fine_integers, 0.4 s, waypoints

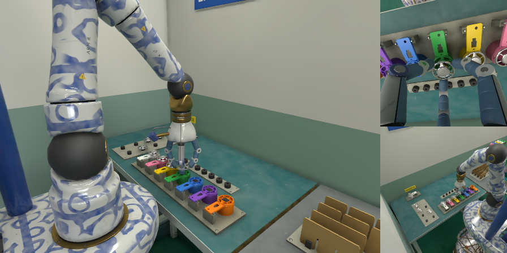R 353 43 65, 0 -1 -100, 66 75 -1, 37, tips 0 -26 146, 22 12 147, -25 14 146. Base. Camera -41 -468 416, 61 73 -32, 77 -64 -1
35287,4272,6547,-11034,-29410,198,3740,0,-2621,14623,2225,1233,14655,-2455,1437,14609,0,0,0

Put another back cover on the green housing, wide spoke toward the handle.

35301,4287,5149,-11181,-29361,182,2257,0,-2225,14511,1525,933,14455,-1803,1112,14410,71,19,-1
